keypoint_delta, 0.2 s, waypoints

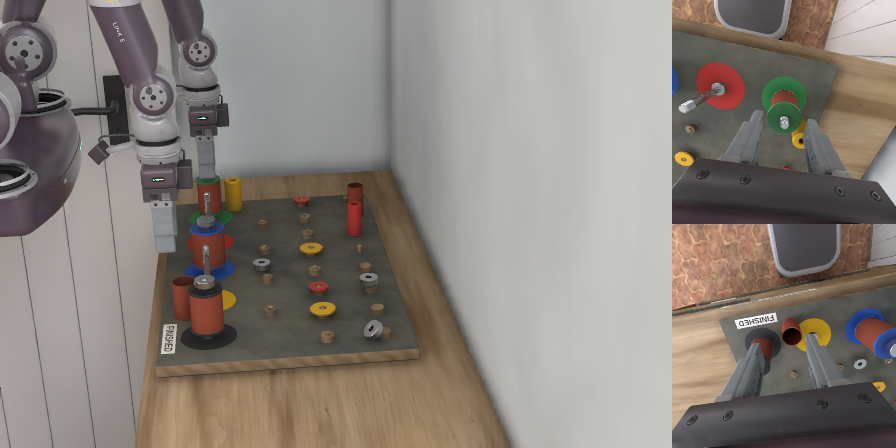R -267 637 1459, 0 100 0, -10 0 100, 52. L -253 673 1862, 1 100 1, -11 -1 99, 51. Base. Camera 798, -1 39 92, 100 2 0

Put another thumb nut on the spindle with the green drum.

R499500500 L515481469492500494506499507 B500500500
